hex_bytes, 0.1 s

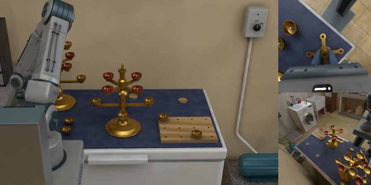R -431 975 1417, 15 98 -15, -70 0 -72, 26. Base. Camera 1019, 1 49 87, 100 -1 0

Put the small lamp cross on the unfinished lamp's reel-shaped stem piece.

8277E7766800800800FFF800800800
